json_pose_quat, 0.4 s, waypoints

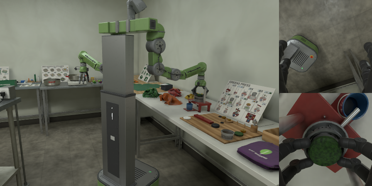R 527 -366 120, 0 0 -100, -22 98 0, 41, tips 19 -29 131, 18 28 131, -18 27 131, -18 -29 131. L 5 618 201, 0 0 -100, 81 59 0, 126, tips 18 74 147, 18 -74 147, -18 -74 147, -18 74 147. Base. Camera -1153 -1113 530, 74 64 -22, 66 -76 1
{"right": {"position": [0.527, -0.366, 0.120], "rotation": [0.001, 0.110, -0.994, 0.001], "gripper": 0.041, "thumb": [0.019, -0.029, 0.131], "index": [0.018, 0.028, 0.131], "middle": [-0.018, 0.027, 0.131], "ring": [-0.018, -0.029, 0.131]}, "left": {"position": [0.005, 0.618, 0.201], "rotation": [0.001, -0.451, -0.892, 0.000], "gripper": 0.126, "thumb": [0.018, 0.074, 0.147], "index": [0.018, -0.074, 0.147], "middle": [-0.018, -0.074, 0.147], "ring": [-0.018, 0.074, 0.147]}, "base": [0.000, 0.000, 0.000]}

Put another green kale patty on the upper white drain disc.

{"right": {"position": [0.526, -0.366, 0.129], "gripper": 0.053, "thumb": [0.019, -0.035, 0.135], "index": [0.018, 0.035, 0.135], "middle": [-0.018, 0.035, 0.135], "ring": [-0.018, -0.036, 0.135]}, "left": {"rotation": [0.000, -0.451, -0.892, 0.000]}}
